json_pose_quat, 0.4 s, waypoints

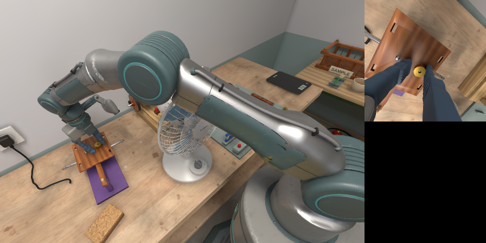R 702 211 104, 0 -16 -99, 5 -99 16, 32. Base. Camera 135 322 658, 49 -52 -70, -75 -66 -4
{"arm": {"position": [0.702, 0.211, 0.104], "rotation": [0.080, 0.996, 0.026, -0.002], "gripper": 0.032}, "base": [0.000, 0.000, 0.000]}

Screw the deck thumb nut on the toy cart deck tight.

{"arm": {"position": [0.701, 0.212, 0.103], "rotation": [0.082, 0.995, 0.056, 0.002], "gripper": 0.000}}
